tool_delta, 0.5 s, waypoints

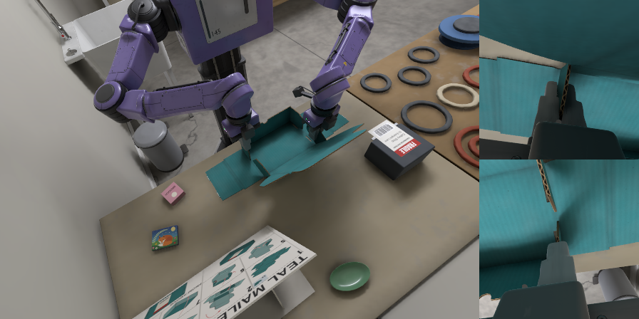R -69 571 431, 0 100 0, -85 0 -52, 0. L 153 608 476, -4 100 7, -85 0 -52, 7. Base. Camera 653, -13 83 55, 99 15 0

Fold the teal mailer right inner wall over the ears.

R500501503500500500501 L484500514500548500494 B500500500
